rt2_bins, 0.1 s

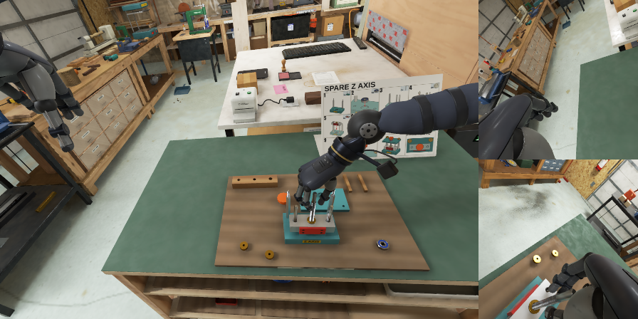R 457 -184 165, 0 -2 -100, 26 96 -1, 17, tips 15 31 125, 24 63 125, 6 63 126, -10 41 63, -21 39 59. L 584 221 497, 0 0 -100, -100 0 0, 96, tips 15 12 123, 21 -106 124, 4 -106 125, -13 -107 122, -28 -104 102. Base. Camera 188 97 646, 72 -26 -64, -44 -89 -13

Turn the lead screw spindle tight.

0 128 128 128 128 129 161 208 128 128 128 128 128 128 128 128 128 128 128 129 128 128 128 128 128 128 128 128 128 0 128 128 128 128 128 128 128 128 128 128 128 128 128 128 128 128 128 128
